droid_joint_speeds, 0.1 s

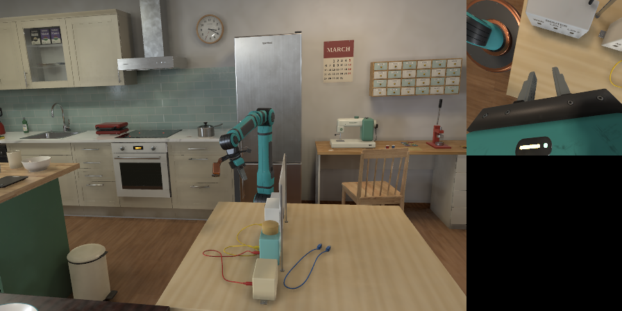R joints 12 -7 109 15 93 45, 528 -39 210, -18 29 -94, 84 54 0, 33. Base. Camera 2407 394 776, -94 -25 -22, -24 97 -4

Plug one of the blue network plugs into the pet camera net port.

[0.00, 0.00, 0.00, 0.00, 0.00, 0.00, 0.70, -0.034, 0.303, -0.20]
